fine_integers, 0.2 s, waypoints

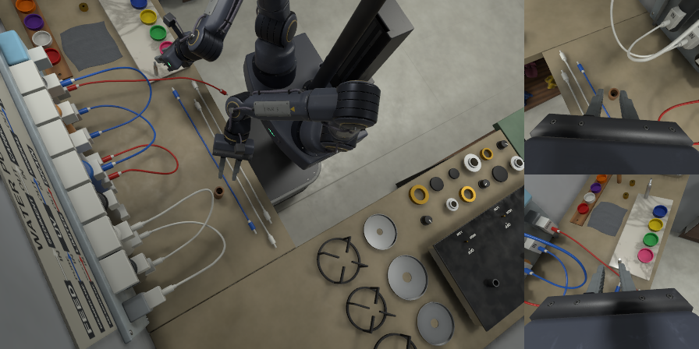R 436 -239 1067, 33 -53 -78, -88 -48 -4, 26. L 423 161 1010, 37 51 -78, 83 -56 3, 29. Base. Camera 661 384 2087, -29 -16 -94, -86 48 18
43577,-23854,106710,23200,-14017,8403,2550,42295,16065,101025,-23974,-12813,-8677,2940,0,0,0

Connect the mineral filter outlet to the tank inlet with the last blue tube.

42705,-22686,102739,21580,-15527,7866,2550,41025,21369,98759,-22363,-14536,-8167,2940,-11,4,2
